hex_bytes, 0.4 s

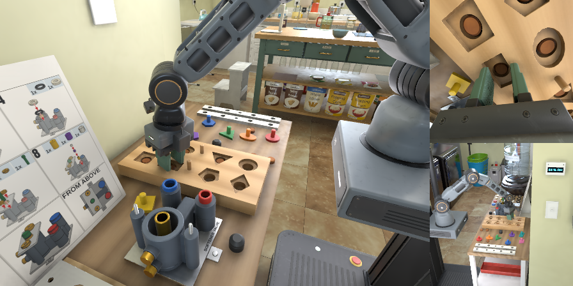R -99 328 436, -8 99 7, 66 0 75, 29. Base. Camera 380, 1 54 84, 100 -2 0

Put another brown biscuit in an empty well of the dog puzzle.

8118637108037EF8A2B03800800800
